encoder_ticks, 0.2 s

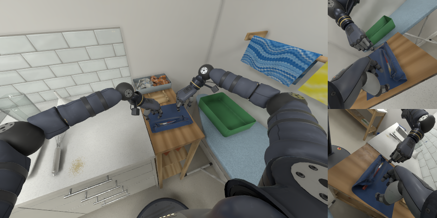R joints 70 60 -72 86 115 -77 -71, 516 -288 977, 0 0 -100, -3 100 0, 23, tips 15 20 124, 15 74 125, 7 43 74, -10 40 66, -21 39 59. L joints 81 11 -89 79 97 -54 -27, 515 -113 966, 0 0 -100, -1 100 0, 25, tips 15 -19 124, 15 -75 125, 6 -44 74, -10 -41 65, -21 -40 59. Torso joints 728. Base. Head -20 46. Camera 126 -28 1441, 66 -24 -72, -34 -94 0
2848,2730,1234,3025,3354,1171,1240,23,15,20,124,15,74,125,7,43,74,-10,40,66,-21,39,59,2966,2178,1040,2948,3151,1436,1739,25,15,-19,124,15,-75,125,6,-44,74,-10,-41,65,-21,-40,59,728,0,0,2048,1820,2568

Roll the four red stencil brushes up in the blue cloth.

2848,2730,1235,3026,3355,1170,1241,24,15,20,124,14,73,125,7,44,75,-10,40,66,-21,40,59,2976,2174,1045,2939,3162,1426,1735,27,15,-18,124,15,-76,125,6,-44,73,-10,-40,66,-21,-39,60,728,0,0,2048,1820,2568
